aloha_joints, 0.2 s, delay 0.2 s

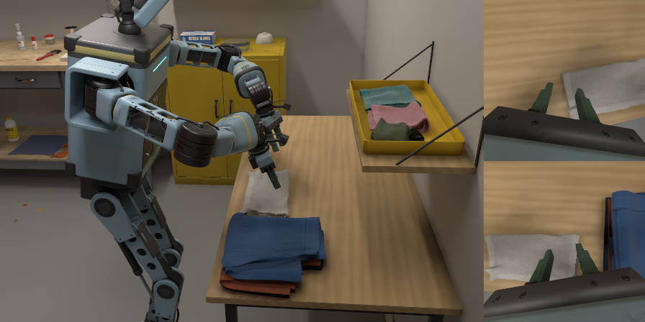R joints 89 34 -99 106 55 -68 68, 484 -114 916, 37 8 -93, 22 -97 0, 44. L joints 82 43 -91 109 56 -66 49, 482 158 915, 34 -15 -93, -38 -92 0, 44. Torso joints 505. Base. Camera 564 -1568 1717, -11 89 -45, 99 11 -4
[1.432, 0.747, -1.589, 1.894, 0.977, -1.157, 0.862, 0.40, 1.548, 0.589, -1.732, 1.857, 0.954, -1.195, 1.190, 0.40, 0.505, 0.000, 0.000, 0.000]

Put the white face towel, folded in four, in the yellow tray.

[1.433, 0.751, -1.589, 1.909, 0.971, -1.163, 0.872, 0.40, 1.549, 0.595, -1.732, 1.872, 0.948, -1.200, 1.199, 0.40, 0.505, 0.072, 0.010, 0.002]
